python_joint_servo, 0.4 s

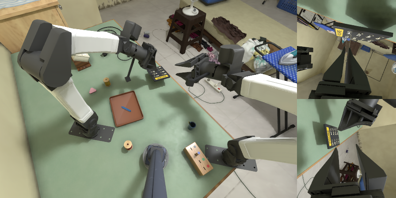R joints 25 -15 140 -8 60 83, 337 -36 172, 49 78 -39, 32 26 91, 42. L joints 21 3 120 14 51 -16, 390 72 101, 28 -77 -57, 83 49 -25, 7. Camera -85 11 595, 51 10 -85, 19 -98 0
right.servo_j([0.435, -0.263, 2.450, -0.148, 1.052, 1.453])
right.gripper.move(0.042)
left.servo_j([0.361, 0.054, 2.091, 0.238, 0.897, -0.271])
left.gripper.move(0.007)

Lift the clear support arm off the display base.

left.servo_j([0.400, 0.071, 1.999, 0.297, 0.823, -0.083])
left.gripper.move(0.000)
